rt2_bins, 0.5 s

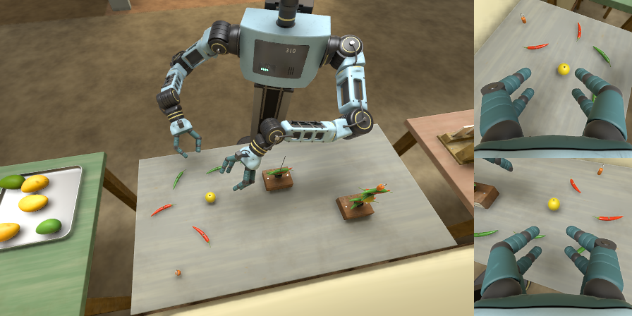R 462 -279 977, 60 49 -63, 64 -77 0, 38, tips 19 -27 131, 19 27 131, -19 27 131, -19 -27 131. L 561 -88 1015, 52 -48 -70, -68 -73 0, 64, tips 19 40 131, 19 -40 131, -19 -40 131, -19 40 131. Base. Camera 889 -2 1719, -51 -11 -86, -21 98 0

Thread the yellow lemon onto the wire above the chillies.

0 127 114 128 128 129 120 168 128 128 128 128 128 128 128 128 128 128 128 128 143 86 94 131 132 136 110 128 128 128 128 128 128 128 128 128 128 128 128 128 128 128
